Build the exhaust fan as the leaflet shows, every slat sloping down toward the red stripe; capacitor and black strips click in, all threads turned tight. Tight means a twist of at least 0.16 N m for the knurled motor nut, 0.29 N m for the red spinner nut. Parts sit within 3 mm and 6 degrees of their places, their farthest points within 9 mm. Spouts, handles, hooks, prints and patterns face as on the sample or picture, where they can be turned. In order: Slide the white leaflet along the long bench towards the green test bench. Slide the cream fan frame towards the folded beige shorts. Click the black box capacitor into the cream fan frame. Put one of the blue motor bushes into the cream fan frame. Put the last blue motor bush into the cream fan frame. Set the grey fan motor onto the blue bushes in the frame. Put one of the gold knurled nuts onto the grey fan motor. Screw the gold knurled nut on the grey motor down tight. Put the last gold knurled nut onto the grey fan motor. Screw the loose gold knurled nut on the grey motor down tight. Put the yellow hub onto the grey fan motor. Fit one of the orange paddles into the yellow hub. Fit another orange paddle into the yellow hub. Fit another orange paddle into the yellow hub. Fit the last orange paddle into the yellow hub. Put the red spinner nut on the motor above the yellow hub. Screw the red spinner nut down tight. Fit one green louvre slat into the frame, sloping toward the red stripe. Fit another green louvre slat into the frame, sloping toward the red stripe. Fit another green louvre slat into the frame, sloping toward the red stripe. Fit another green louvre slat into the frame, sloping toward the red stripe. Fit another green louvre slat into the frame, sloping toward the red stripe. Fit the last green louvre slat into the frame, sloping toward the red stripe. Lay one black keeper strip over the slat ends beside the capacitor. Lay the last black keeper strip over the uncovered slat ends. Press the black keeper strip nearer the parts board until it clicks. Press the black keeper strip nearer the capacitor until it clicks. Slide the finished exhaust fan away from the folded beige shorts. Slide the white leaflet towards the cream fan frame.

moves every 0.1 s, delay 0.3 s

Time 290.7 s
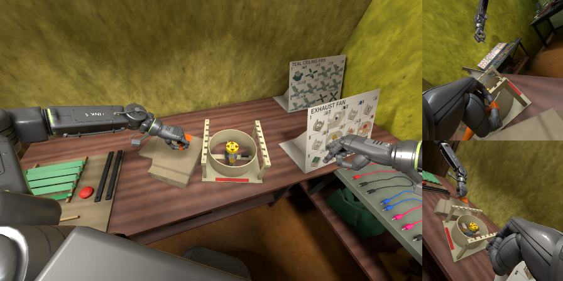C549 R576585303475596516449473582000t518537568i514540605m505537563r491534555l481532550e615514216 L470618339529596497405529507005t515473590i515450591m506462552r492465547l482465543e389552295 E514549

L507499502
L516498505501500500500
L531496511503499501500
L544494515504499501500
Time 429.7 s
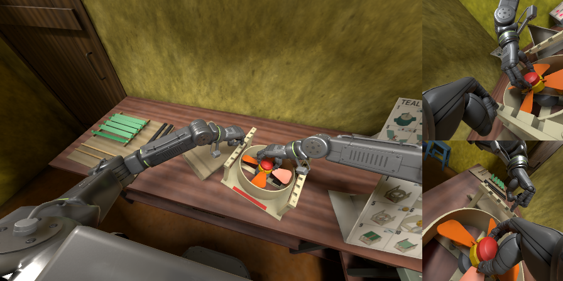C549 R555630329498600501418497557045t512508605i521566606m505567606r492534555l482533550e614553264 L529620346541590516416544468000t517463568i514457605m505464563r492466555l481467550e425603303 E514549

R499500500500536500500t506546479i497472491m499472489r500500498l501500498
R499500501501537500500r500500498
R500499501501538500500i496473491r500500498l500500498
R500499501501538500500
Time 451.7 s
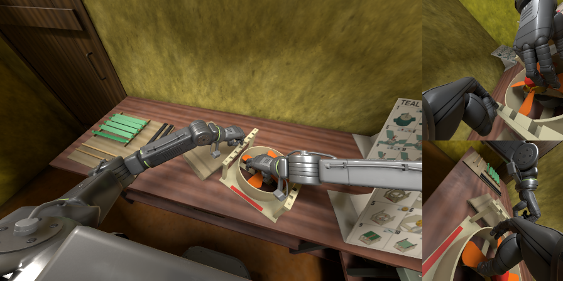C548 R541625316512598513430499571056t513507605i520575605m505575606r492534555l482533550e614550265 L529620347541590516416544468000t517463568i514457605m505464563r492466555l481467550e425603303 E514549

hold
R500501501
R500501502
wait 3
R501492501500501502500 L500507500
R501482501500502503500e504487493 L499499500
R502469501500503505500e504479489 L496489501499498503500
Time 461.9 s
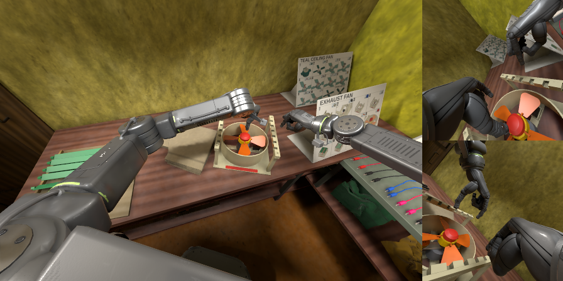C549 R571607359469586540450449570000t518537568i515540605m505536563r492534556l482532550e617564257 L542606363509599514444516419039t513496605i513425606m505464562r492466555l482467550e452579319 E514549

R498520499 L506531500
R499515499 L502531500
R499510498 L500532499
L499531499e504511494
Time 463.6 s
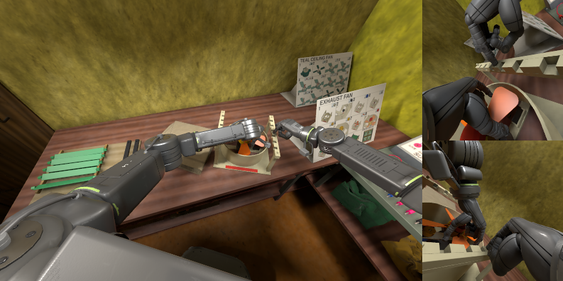C549 R569619362469585543451447569000t518537568i514541605m505536563r492534556l482532550e613576259 L552634366510598514444517419040t513497605i513425605m505464562r492466556l482467550e464590313 E514549

Ri501495498
Ri501494498
Ri501493498
hold
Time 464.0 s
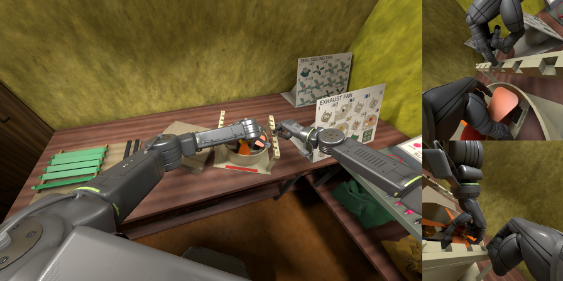C549 R570619362469584544451446568000t518537568i514542605m505536563r492534556l482532550e613577260 L552634366510598514444518419040t513497605i513425605m505464562r492466556l482467550e464590314 E514549

R498507500i501496498
R499508500 L500499498
R499510499i500498499 L500499496
R499512499 L500500494
R499513499 L500500494
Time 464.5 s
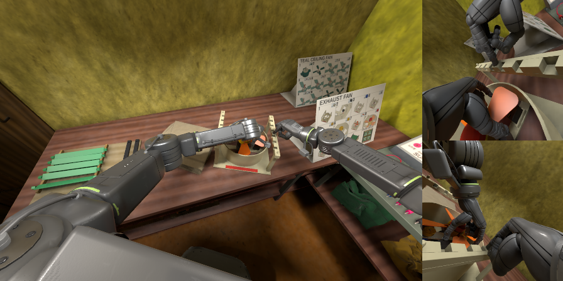C549 R570619363469584544451446568000t518537568i514541605m505536563r492534556l482532550e613577260 L552634366510598514444518419040t513497605i513425605m505464562r492466556l482467550e464590314 E514549

R498514500 L501501494
L501501495
R498514501
hold
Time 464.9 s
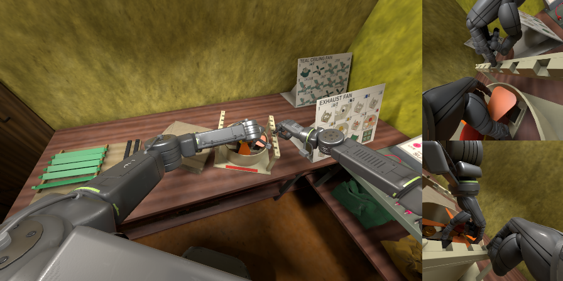C549 R570620363469584544451446568000t518537568i514542605m505536563r492534556l482532550e613578260 L553634365510598515444518419041t513497605i512424605m505464562r492466556l482467550e464590314 E514549

Ri500496499 Li502505501
Li502506501
Ri501495498 Li503507501
Ri501494498 Li503508501
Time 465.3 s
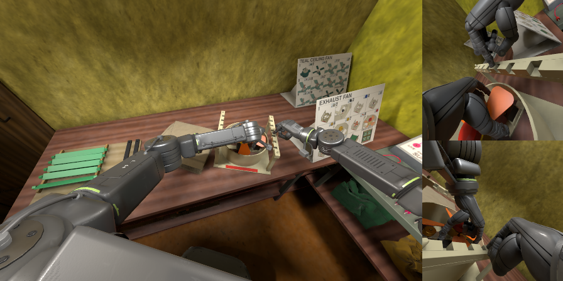C548 R570620363468584544451446568000t518537568i514542605m505536563r492534556l482532550e613578260 L553634364510598515445518419043t513497605i511420605m505464562r492466556l482467550e464591314 E514549

Ri501492497
Ri501493498 Li503509501
Ri501493498 Li503509501
Ri501492497 Li503510501
Ri501491497 L501500498
Ri501491497 L501500496i502510501
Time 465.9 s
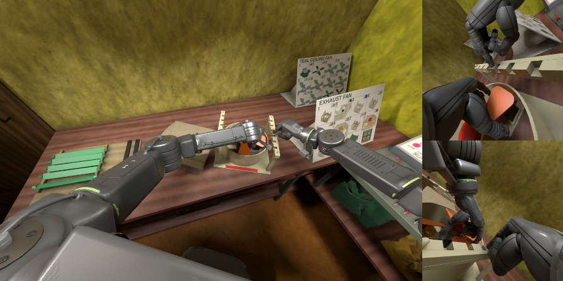C548 R570620363468584544451446568000t518537568i514543606m505536563r492534556l482532550e613578260 L553634364510598515445518419042t513497605i512421605m505464562r492466556l482467550e464591314 E514549

R498515500 L501500495i502511501
Ri501491497 L501501496
Li503513501
hold
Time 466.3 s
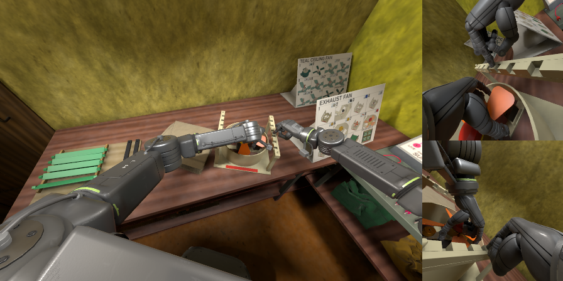C548 R570620363468584544451446568000t518537568i514541605m505536563r492534556l482532550e613578260 L553634364510598515445518418042t513497605i512422605m505464562r492466556l482467550e464591314 E514549

Li503514501
Li503515501
Li503516500
hold
Ri502490496 Li504517500
hold
Ri502489496 Li504517500
L501500501i503517500
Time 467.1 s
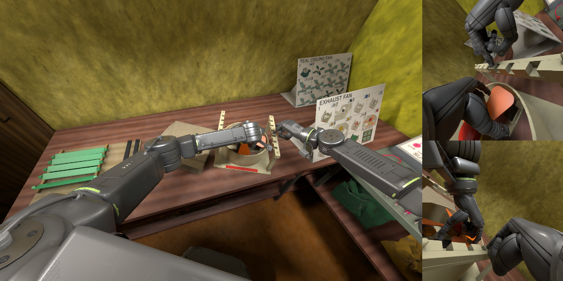C549 R570620363468584544451445568000t518537568i514542605m505536563r492534556l482532550e613578260 L553634363510598515445518418042t513497605i512422605m505464562r492466556l482467550e464591314 E514549

Ri502488495 L500500505i503518500
Ri502488495 L499497508
R498514500 L499492509
R498508501i501487494 L499480506
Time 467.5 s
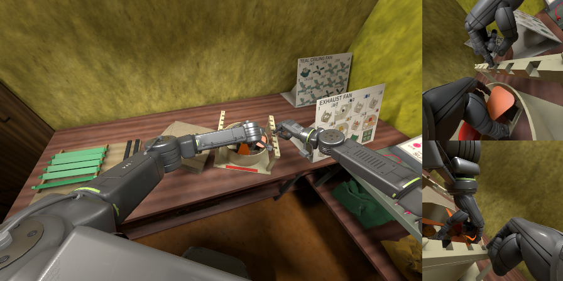C549 R570620363468584544451445568000t518537568i514542605m505536563r492534556l482532550e613578259 L553634363510598515445518418041t513497605i513423605m505464562r492466556l482467550e464591314 E514549

R500500501i501486494 L499468503i501509500
R503491501e502493501 L498456501i500505500
R506481500498500499500e505486499 L496450501i498491501e495477511
R511472497497501499500i501488494e508478498 L491449498i497487500e490476511
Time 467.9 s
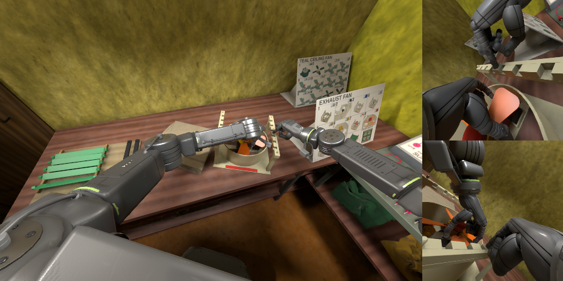C549 R570620363468584544451445568000t518537568i516544606m505536563r492534556l482532550e613578260 L552632366510598514445517419036t513497605i515433605m505464562r492466556l482467550e464589314 E514549

R514465493495501499500i500500501 L483451496500499500500e483478511
R518459489492501498500i499506503 L468458494500497500500i499494499
R523455487490502498500i499507504 L455466494499496501500
R527451486488502498500i499506503 L443475493499496501500i500499500
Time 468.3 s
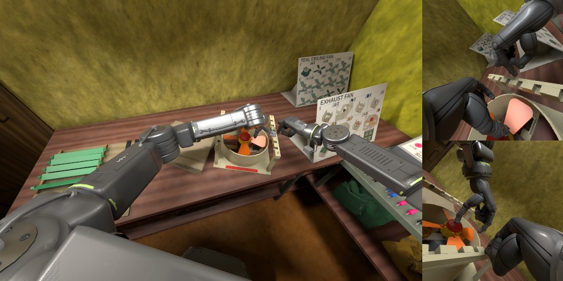C549 R572615362469585542451448570000t518537568i516531600m505536563r492534556l482532550e614574258 L551617365510598514444517419038t513497605i514430606m505464562r492466556l482467550e461583316 E514549

R528451485487502498500 L436482492499496501500e443490502
R527455485487502498500 L432487491499495501500e435480500
R523460486489502498500i499501500 L430488490499495501500e434473497
R517469489492502499500 L429489490498495501500e435477491
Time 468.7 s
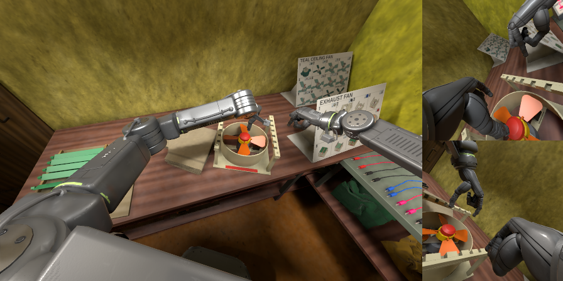C549 R579602358471589534451455575000t518537568i515538604m505536563r492534556l482532550e618561255 L539605364509599515447517417041t513497605i513424605m505464562r492466556l482467550e450579319 E514549

R512478492494501499500 L429490490498495501500e437483485
R507487495 L430490491498495501500
L432490491498495501500
L438490492498495500500
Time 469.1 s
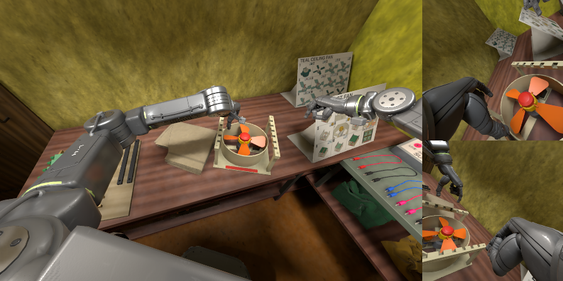C549 R587590354473593524452465581000t518537568i515539604m505536563r492534556l482532550e620552252 L521601361508599515451517414041t513497605i513424605m505464562r492466556l482467550e429573318 E514549

L446492493498496500500
L459494494499497501500
L471496496499498501500
L484498497
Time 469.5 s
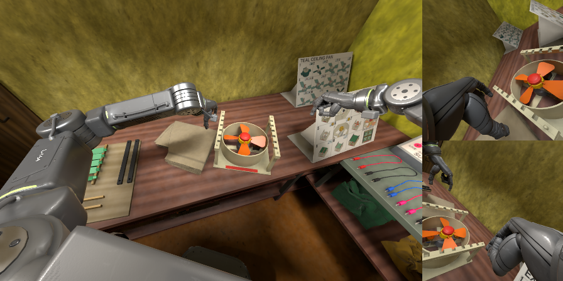C549 R590586353474594520453469583000t518537568i515540604m505536563r492534556l482532550e620550252 L499598359507599514456515412041t513497605i513424605m505464562r492466556l482467550e410569311 E514549

L492499499
hold
hold
hold
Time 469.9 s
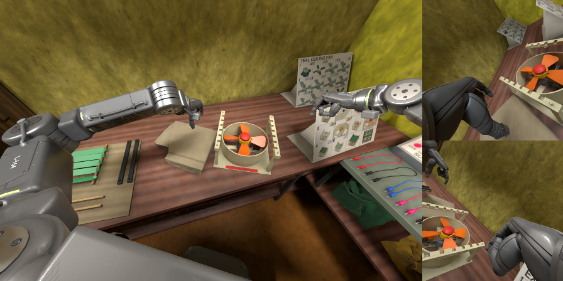C549 R590586353474594520453469583000t518537568i515540604m505536563r492534556l482532550e620551252 L485596357506599513459514410041t513497605i513424605m505464562r492466556l482467550e401567306 E514549

hold
hold
R500499499
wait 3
L507501498500504501500
L515503497500510502500
L529505496500520503500
L541508494500528504500
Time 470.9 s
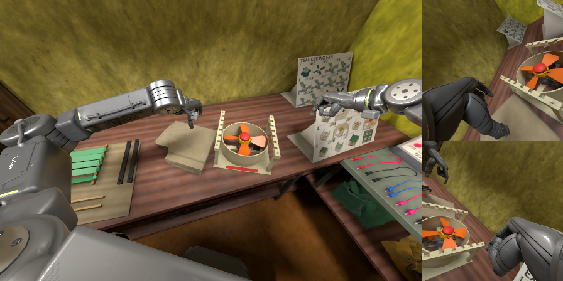C549 R590586353474594520453469583000t518537568i515540604m505536563r492534556l482532550e620550252 L484596357506599512459514410041t513497605i513424605m505464562r492466556l482467550e401567306 E514549

L550509493501533505500e532502520
L554510492501536506500e535501521
L556510492502537506500
L556511491503538506500
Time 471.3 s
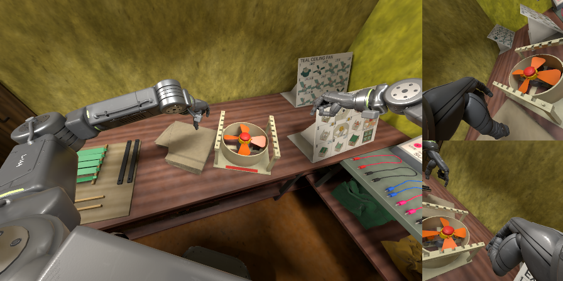C549 R590586353474594520453469583000t518537568i515540604m505536563r492534556l482532550e620550252 L492597356505599511443512419041t513497605i513424605m505464562r492466556l482467550e405568309 E514549

L556511491503538505500
L556511491504537505500
L554516492504536504500
L551522492504534504500
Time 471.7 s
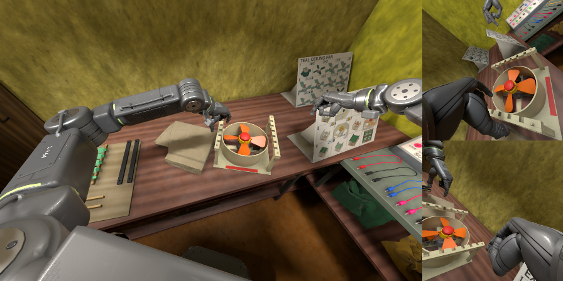C549 R590586353474594520453469583000t518537568i515540604m505536563r492534556l482532550e620550252 L510601354502599511415507448041t513497605i513424605m505464562r492466556l482467550e417568315 E514549

L541530493504528502500
L530535495503521501500
L518539496503513500500
L509541498502508500500e515517497
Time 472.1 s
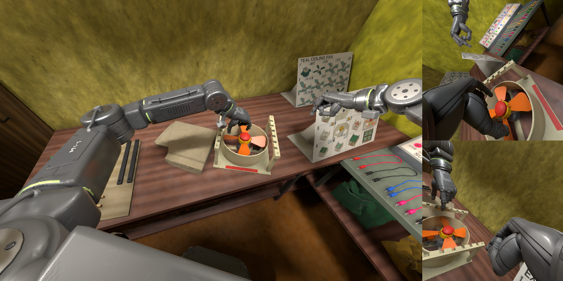C549 R590586353474594520453469583000t518537568i515540604m505536563r492534556l482532550e620550252 L528606352501599514401503487041t513497605i513424605m505464562r492466556l482467550e434570320 E514549

L503542498
L500542499
L499541499
L499538499
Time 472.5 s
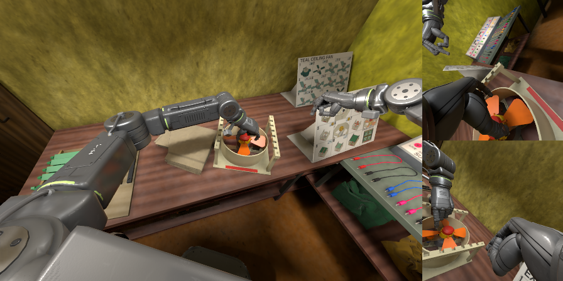C549 R590586353474594521453469583000t518537568i515540604m505536563r492534556l482532550e620550252 L536618350503599517400502506041t513497605i513424605m505464562r492466556l482467550e442576320 E514549

L501530498
L502520497
L504511496
L505504496
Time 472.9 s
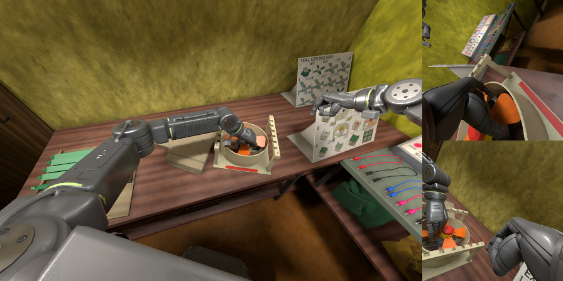C549 R590586353474594521453469583000t518537568i515540604m505536563r492534556l482532550e620550252 L536632350503599517400502508041t513497605i513424605m505464562r492466556l482467550e444582318 E514549

L504501497
hold
L496498500t500498500
L492495502500498500500
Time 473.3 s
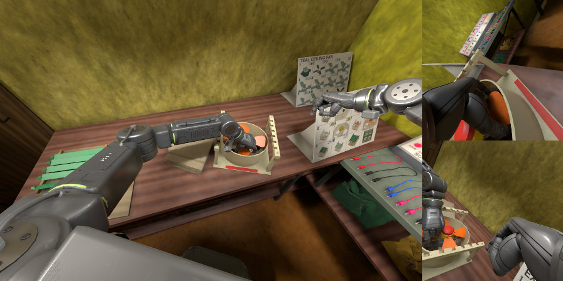C549 R590586353474594521453469583000t518537568i515540604m505536563r492534556l482532550e620550252 L538638350503599517400502508041t512498605i513424605m505464562r492466556l482467550e446584317 E514549

L492484503499494499500
L494472502498488499500
L497459501498483498500
L498450499497480498500e491478507
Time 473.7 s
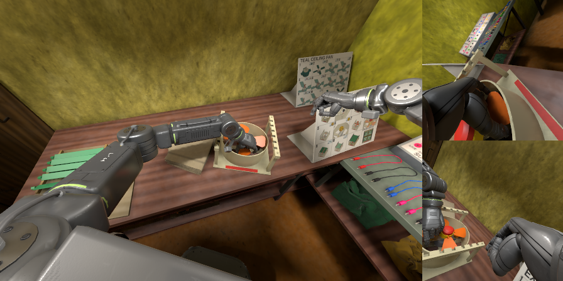C549 R590586353474594520453469583000t518537568i515540604m505536563r492534556l482532550e620550252 L538637350503598517400502508041t512498605i513424605m505464562r492466556l482467550e445584317 E514549

L496446500497477497500e490476507
L491446500497476497500
L482450502497474496500
L470455503497472496500
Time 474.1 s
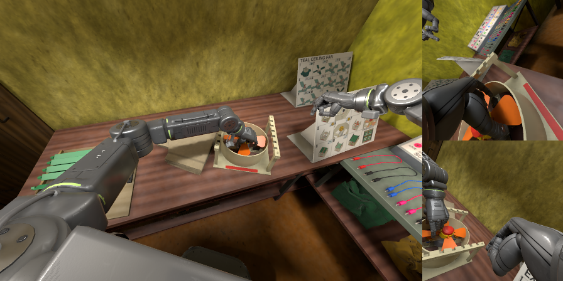C549 R590586353474594520453469583000t518537568i515540604m505536563r492534556l482532550e620550252 L536626350502599515400503491040t512497605i513424605m505464562r492466556l482467550e442580319 E514549

L455463505497470495500
L442471506498470495500
L433478507498469495500
L429483507498469495500
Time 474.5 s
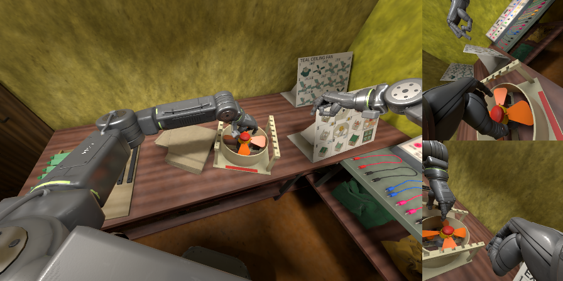C549 R590586353474594520453469583000t518537568i515540604m505536563r492534556l482532550e620550252 L532610351502599512407506464040t512497605i513424605m505464562r492466556l482467550e436573320 E514549

L428485507499470495500e449492479
L430486507499471495500
L437488506500474496500
L445490505500477497500
